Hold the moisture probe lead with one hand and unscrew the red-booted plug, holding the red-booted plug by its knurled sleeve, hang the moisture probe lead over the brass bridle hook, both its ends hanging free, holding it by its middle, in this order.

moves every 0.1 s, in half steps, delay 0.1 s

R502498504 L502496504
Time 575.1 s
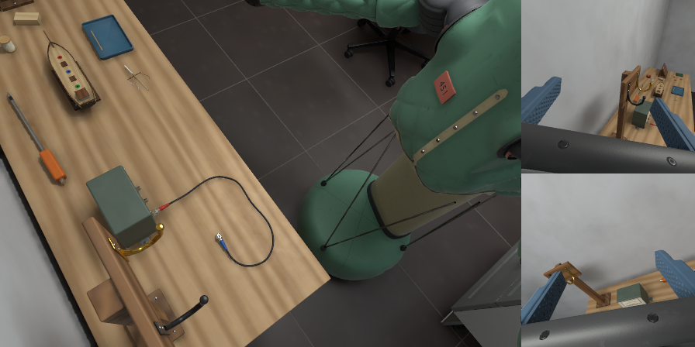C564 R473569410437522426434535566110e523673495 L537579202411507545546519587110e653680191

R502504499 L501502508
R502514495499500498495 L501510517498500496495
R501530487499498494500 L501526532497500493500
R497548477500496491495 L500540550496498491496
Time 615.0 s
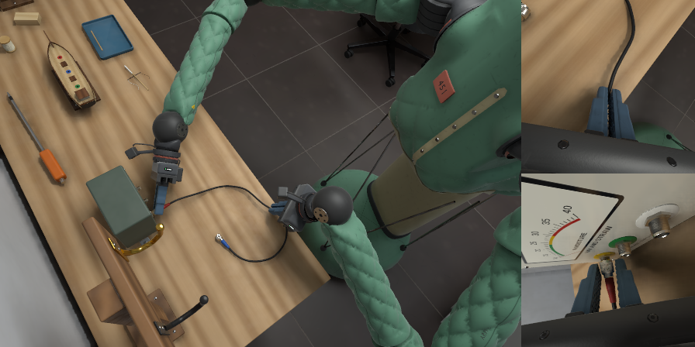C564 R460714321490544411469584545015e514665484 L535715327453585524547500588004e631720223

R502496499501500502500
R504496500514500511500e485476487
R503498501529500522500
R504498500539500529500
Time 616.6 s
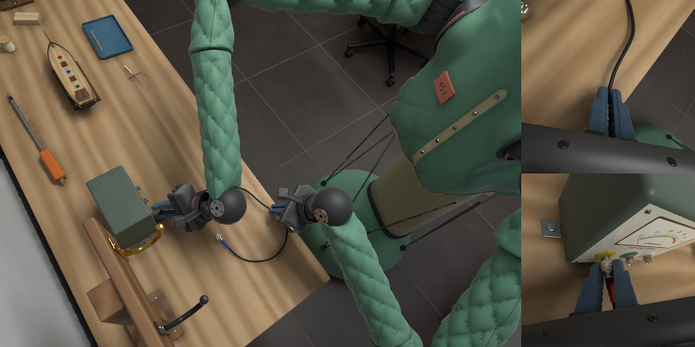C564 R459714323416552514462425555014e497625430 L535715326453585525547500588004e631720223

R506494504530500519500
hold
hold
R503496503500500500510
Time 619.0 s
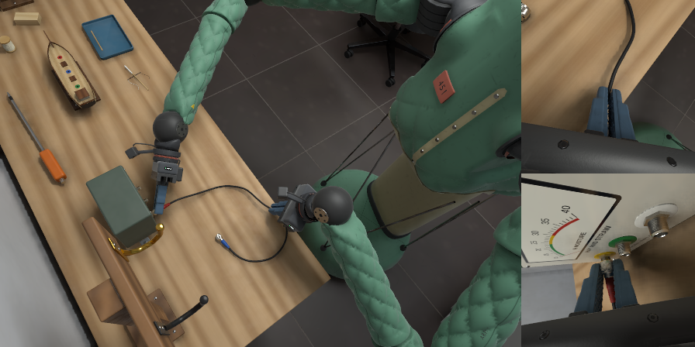C564 R460714321490543411469584544014e514665484 L535715327453585524547500588004e631720223

R503498501531500521500
R503500501541500530500e465422465
R503500501545498533500
R503500501545498533500
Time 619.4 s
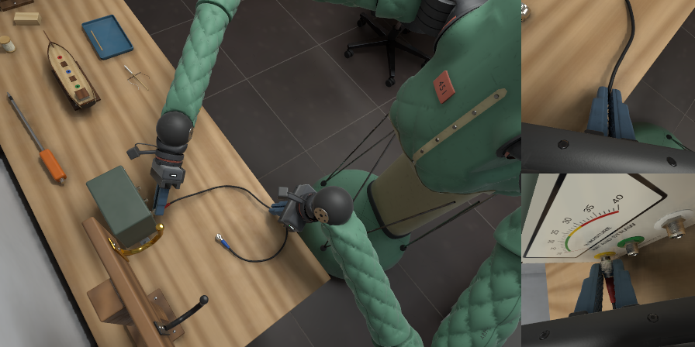C564 R460714321480562424456564563014e509651481 L535715327453585524547500588004e631720223

R503500501554498539500e471454439
R501500502564498546500
R501500502567498549500e465442400
R501498502570498550500
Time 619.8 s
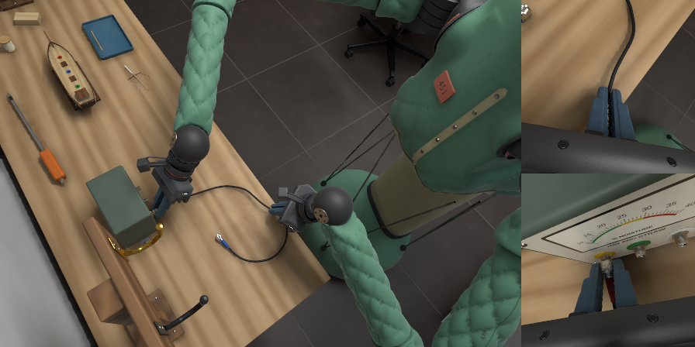C564 R460714322457579456444516581014e503641469 L535715326453585524547500588004e632720223

R501498502572496549500e472444371
R501496502569496548500
R500496504569498548500e487458357
R500496504572498549500
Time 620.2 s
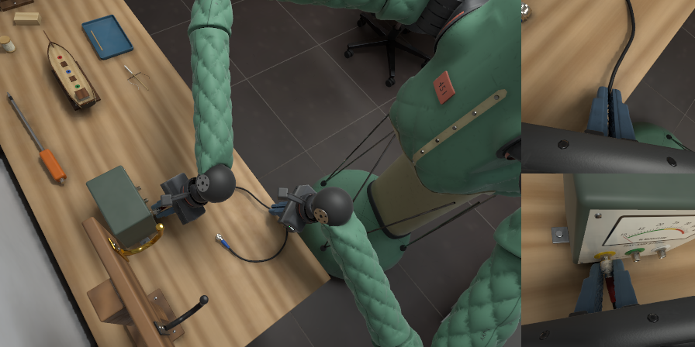C564 R459714323428569498451451572014e497628444 L535715326453585525547500588004e631720223

R501494502562498543500
R501494502549498533510
R501494502533498520509
R501496502
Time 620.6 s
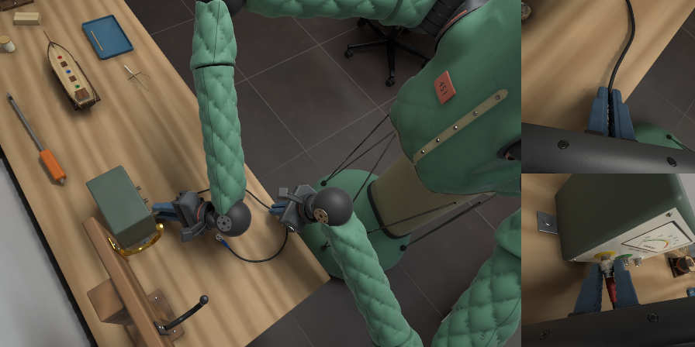C564 R459714323411541522471414542024e497621418 L535715327453585525547500588004e631720223

R502498504503500501500
R503498503500500500500
R502498499484500489500e497506523
R502500499463500475500 Le496502500
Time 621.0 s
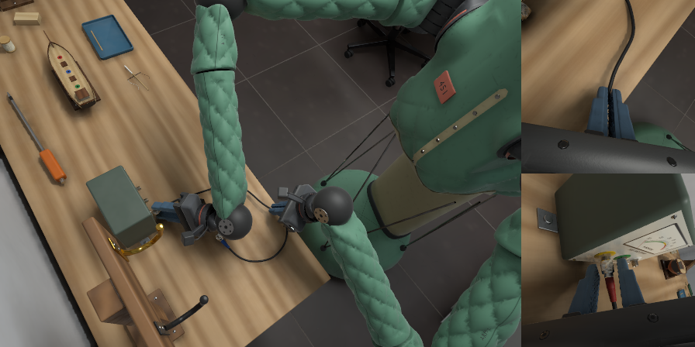C564 R459714323411540522471413541023e498621414 L535715327453585525547500588004e631720223

R501500502440500458500e493526612
R503504503424498446500
R502496499414498439500
R505500498414500437500e520570651
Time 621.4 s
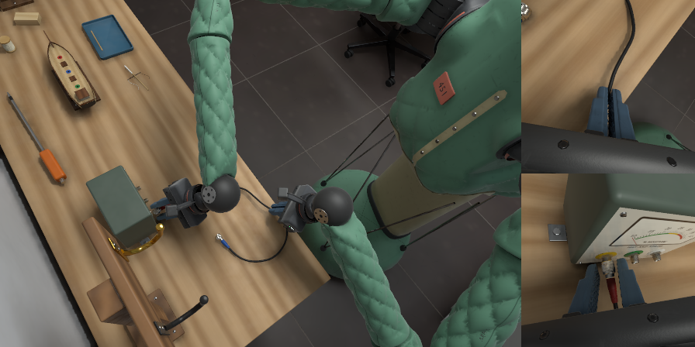C564 R460714322430571496449454573023e497625437 L535715327453585525547500588004e631720223

R505498496412500438500
R507498495412498438500e538582625
R504496498421498445500e537570599
R502492499432500455500
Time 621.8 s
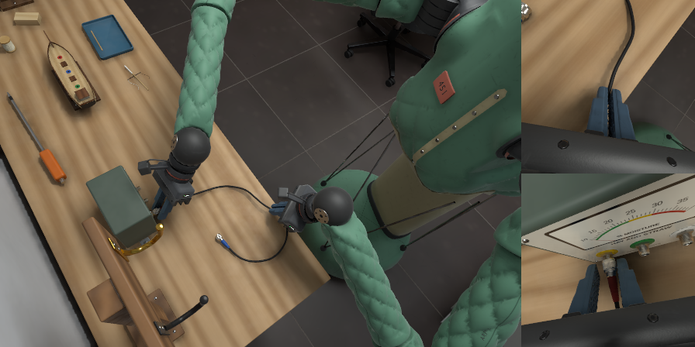C564 R461715321465577447445529578023e503640468 L535715326453585525547500588004e631720223

R504494498441500460500
R504496498447500464500e529572535
R502494499451500469500e534592527
R502496499457500471477
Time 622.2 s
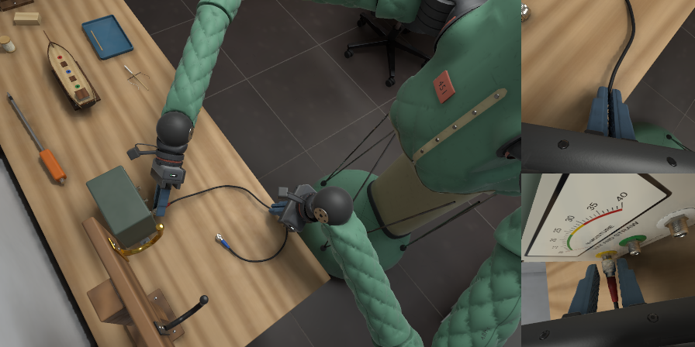C564 R461714321484556419460572557023e509652481 L535715327453585525547500588004e631720223

R500494500472500482500
hold
hold
R504496498501500502500
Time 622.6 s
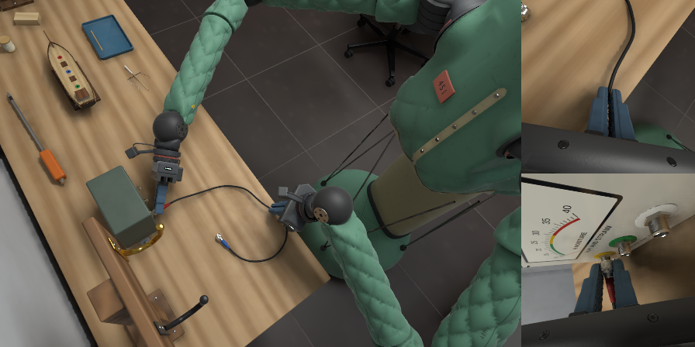C564 R461714321490544411469584545014e515666484 L535715327453585524547500588004e631720223

R504498498514500511500e485476487
R504498500529500522500
R504500500541500528500e467428469
R504500500548498534500
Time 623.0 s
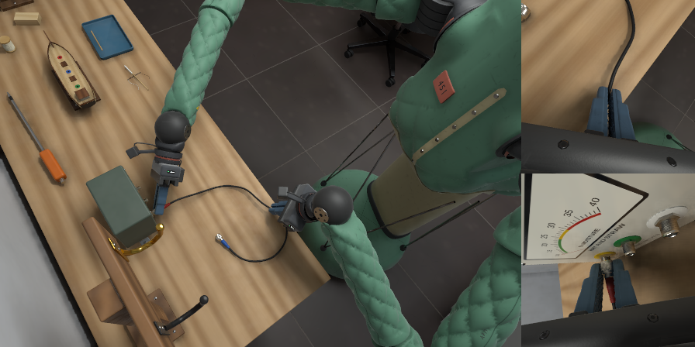C564 R460714321484556418460572557014e511657483 L535715327453585524547500588004e631720223

R503500501548498536500
R503500503554498539500e470458437
R503500503563498544500
R503500503570498550500e462440399
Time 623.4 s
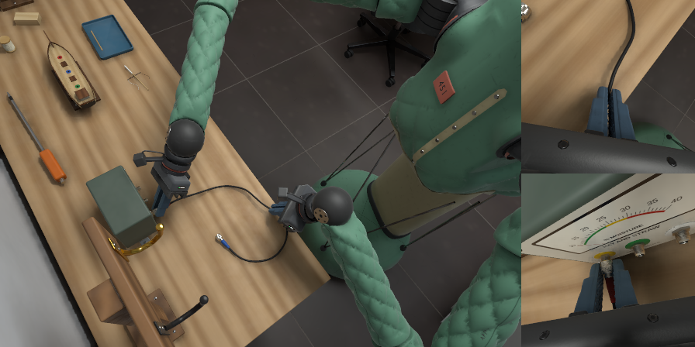C564 R460714322464576446446530579014e506646474 L535715326453585524547500588004e631720223

R503498503570498550500
R502498504571496547500e471444375
R502498505571496547500
R502496505573498551500e486456358
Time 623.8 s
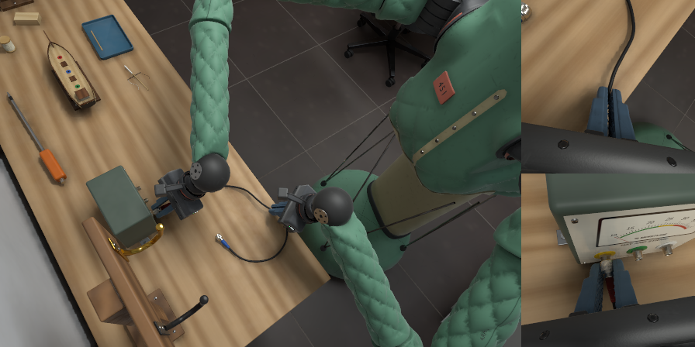C564 R460714322434575489447465577014e498633452 L535715326453585525547500588004e631720223

R502496505569498548500
R504494505562498543500
R504494505549500533500
R504494505530500519500e505494432
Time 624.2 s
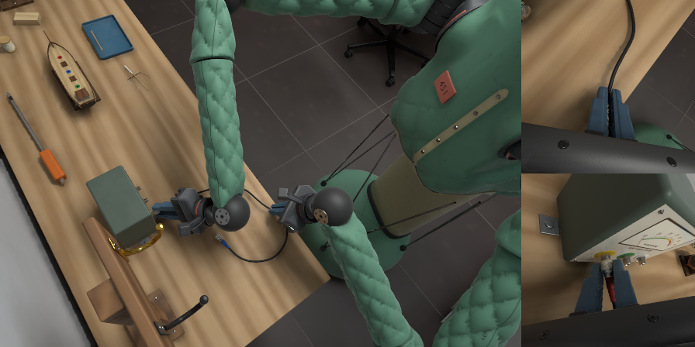C564 R459714323413546518467418548014e497625424 L535715326453585525547500588004e632719223

hold
R506496504503500501500
hold
R506496504502500499510
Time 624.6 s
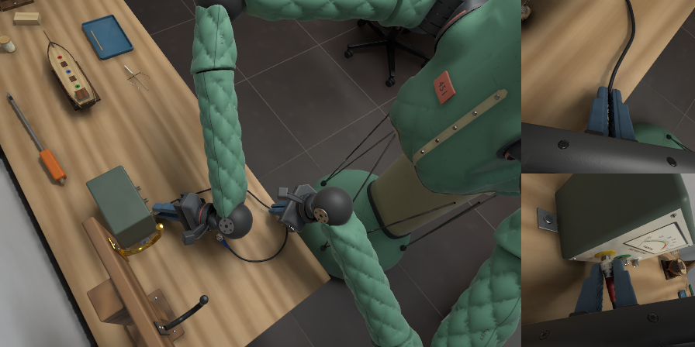C564 R459714323410538522472413540014e497623416 L535715327453585525547500588004e631720223

R503496503500500500509
R503496501499500498500
R500498500484500488500
R500502500462500473500
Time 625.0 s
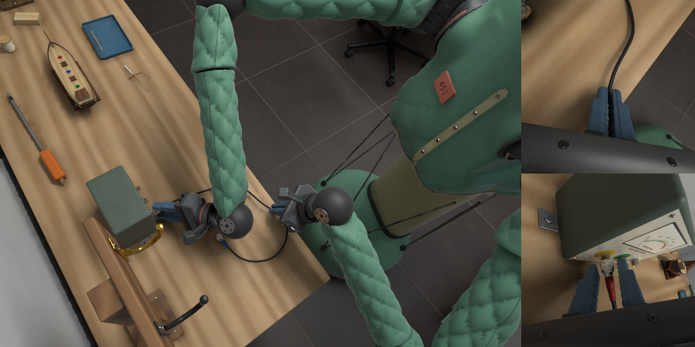C564 R460713323411540521471414541023e497623416 L536715326453585525547500588004e631720223

R501504502439500457500
R503502501423500444500e503548645
R502498499414500439500
R503498497412500438500e524570649
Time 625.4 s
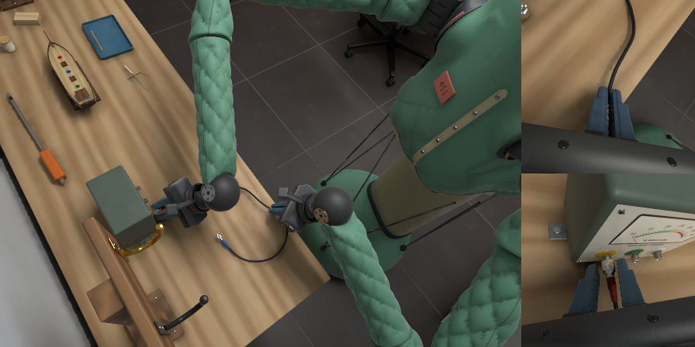C564 R460714322431572494448456573023e497628439 L535715327453585525547500588004e631720223

R505500496414500439500
R505498496414498439500e540580620
R504494498422498447500
R503492501435500456500e531552565
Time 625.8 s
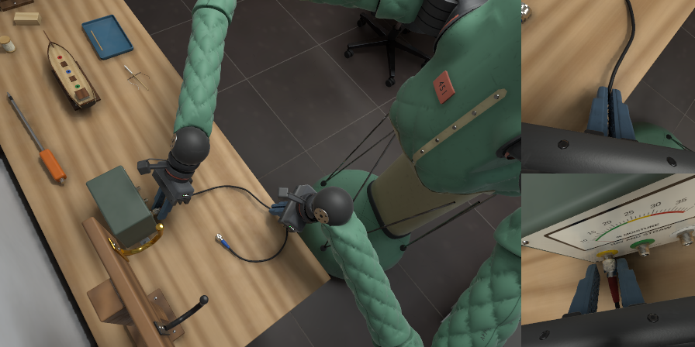C564 R460715321466577445446531578023e503643469 L535715326453585525547500588004e631720223

R505496498445500463500e523540542
R503496497450500465500
R502494499456500469500
R502494499460500474477
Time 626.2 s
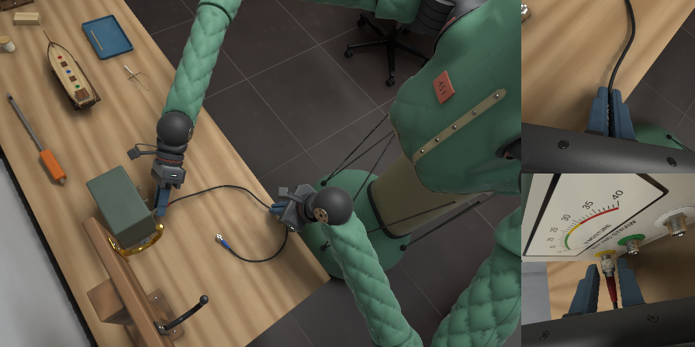C564 R461714321484556419461572557023e509653481 L535715327453585524547500588004e631720223

R503496501473500483500
R503498501489500494500
hold
hold
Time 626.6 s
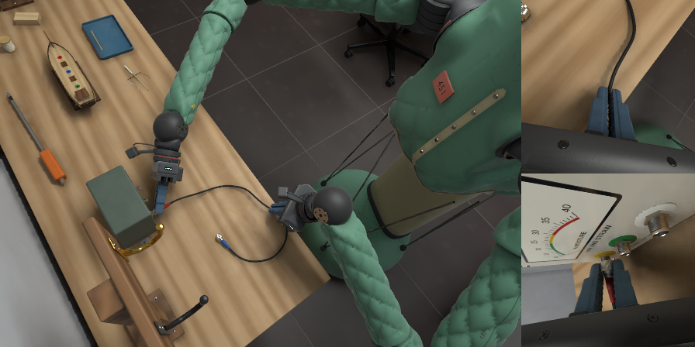C564 R461714321490544411469584545014e514664484 L535715327453585524547500588004e631720223

R504498498510500509500e490484487
R503498501527500521500e472440477
R504500500539498529500
R503500501545498533500
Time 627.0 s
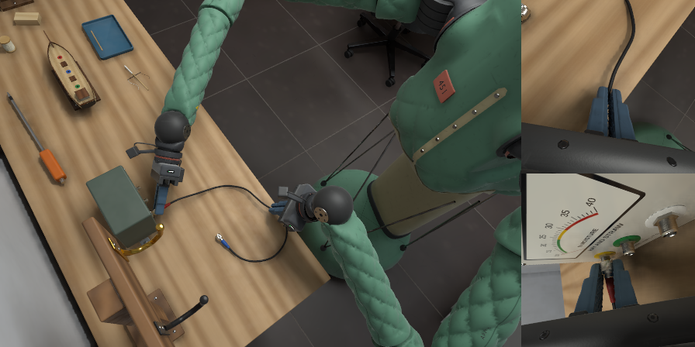C564 R461714321484554418461573556014e511657483 L535715327453585524547500588004e631720223

R503500501545498533500
R503500501551498537500
R503500503561498545500e466446423
R501500502569498548500
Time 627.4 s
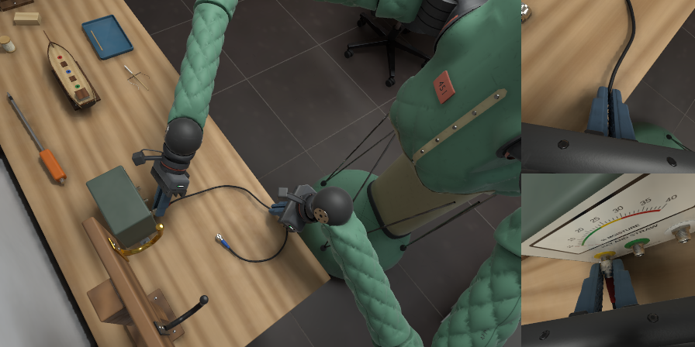C564 R460714322466575443447535577014e506646475 L535715327453585524547500588004e631720223

R501498502572498549500
R501498502570496550500e471444373
R502496504572496549500
R500496504572496549500
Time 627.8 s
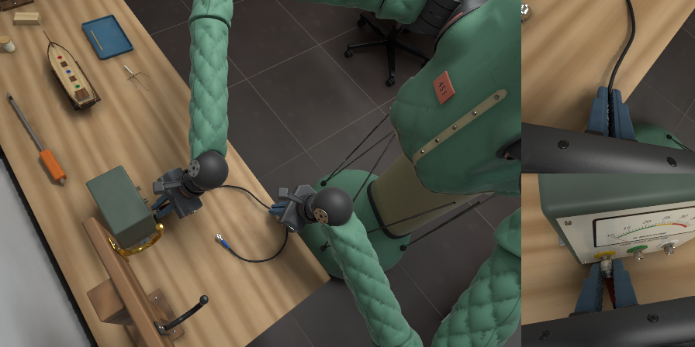C564 R460714322436576486446469579014e499632453 L535715326453585525547500588004e631720223

R502496504570498550500e493464359
R502494504566498545500
R501494502555498535500
R502494504536498523510
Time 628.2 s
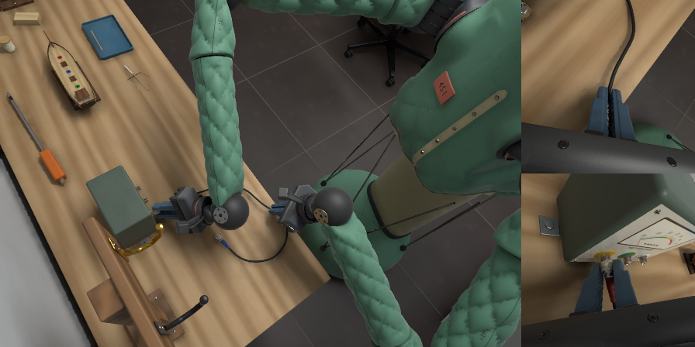C564 R459714323414548518466420550014e497622424 L535715326453585525547500588004e631720223

R501496502517498510509
hold
R503498503500500500500
R503498501488500492500
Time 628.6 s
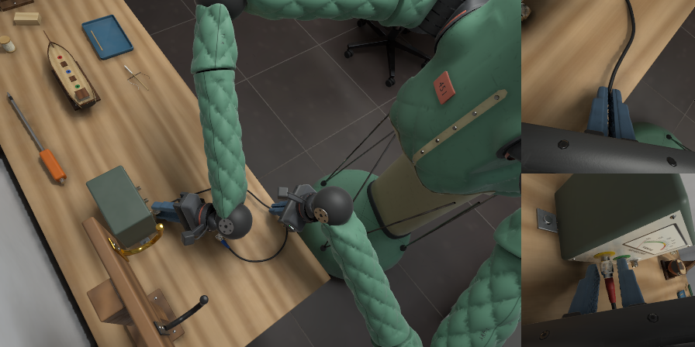C564 R459713323411539522472413540023e498621415 L535715327453585525547500588004e631720223

R502500499468500477500
R501502502446500461500e493524599
R501502502427500447500
R504500500418500442500
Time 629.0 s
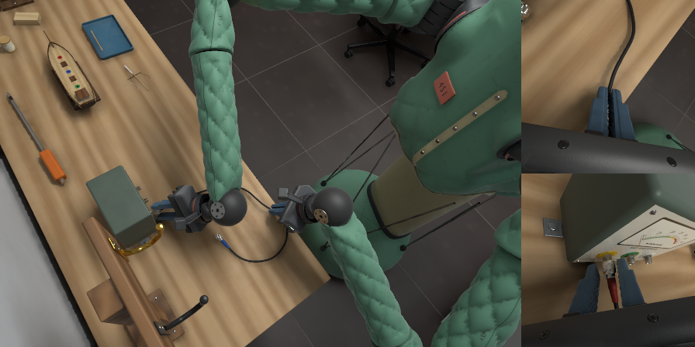C564 R460714322421561508456436563023e497623427 L535715326453585525547500588004e631720223

R504500500414498439500e519568653
R505498496412498438500
R505496496412500438500e537580628
R504496498419500444500
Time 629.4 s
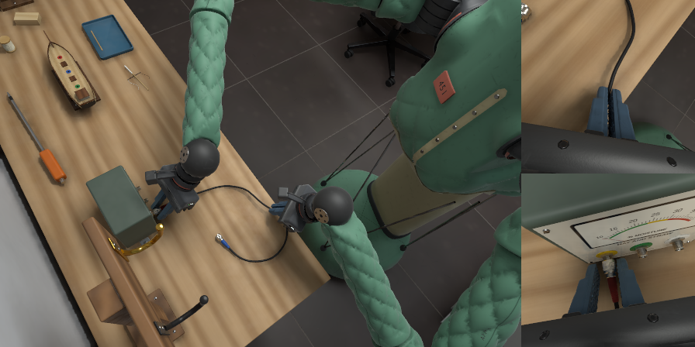C564 R461715321455580460443508582023e500636461 L535715326453585525547500588004e631720223

R504494498432498455500e531556570
R504496498440498458500
R503492497446500462500e529572537
R502494499451500469500e534596529
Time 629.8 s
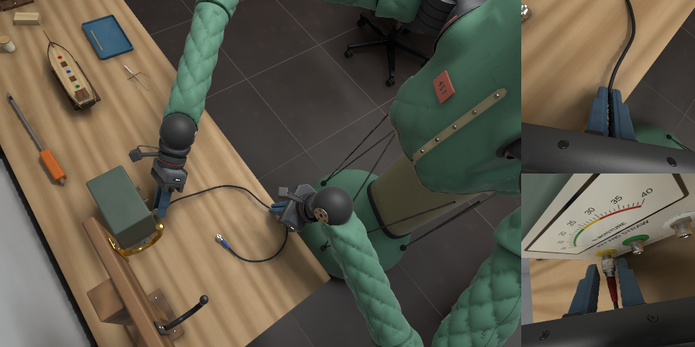C564 R461714321480563425455562564023e507648478 L535715327453585524547500588004e631720223

R504498498455500472477
R500496500470500481500
hold
hold
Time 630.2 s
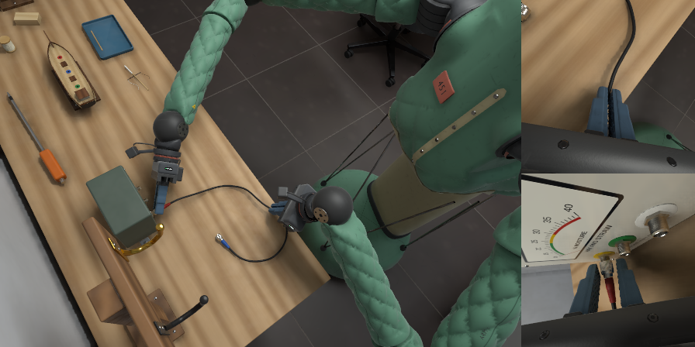C564 R460714321489544411468583545014e514665484 L535715327453585524547500588004e631720223

hold
R506498499510500509500e490488487
R504500500526500519500
R506500499538500527500e467430469
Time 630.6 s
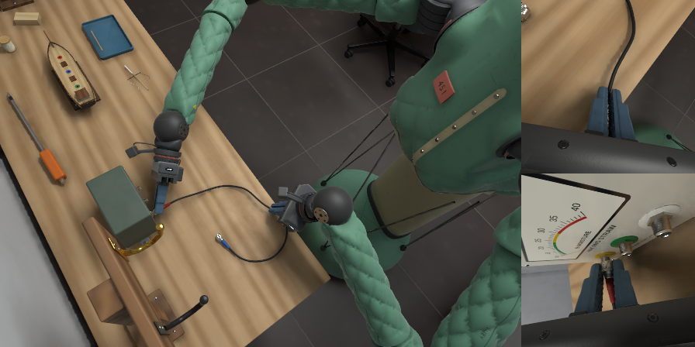C564 R460714321487548414465579550014e514664484 L535715327453585524547500588004e631720223

R504502500547498532500
R505502502548498534500
R505502502554498538500e470456441
R505502502563496544500
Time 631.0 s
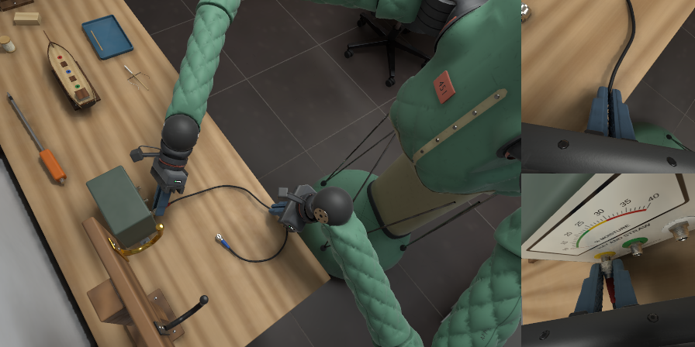C564 R460714322472570435450547573014e508651478 L535715326453585525547500588004e631720223

R503502503572496549500e461440401
R503500503572498549500e463438385
R504500505572498549500
R504498505571496547500e477450373
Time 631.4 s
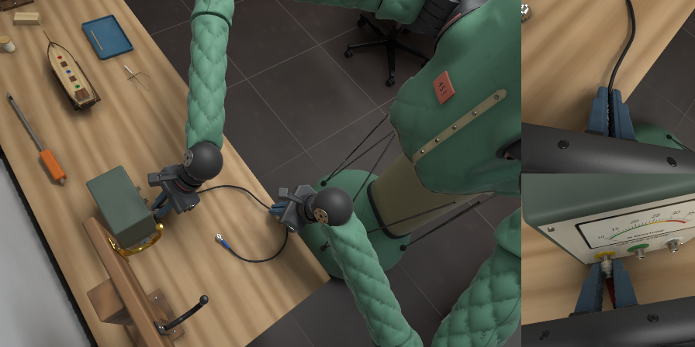C564 R460714322443578476445484582014e500637459 L535715326453585525547500588004e631720223

R503498507574498548500
R503496507574498548500e492462357
R505496507565498544500e499470369
R505496507552500534500
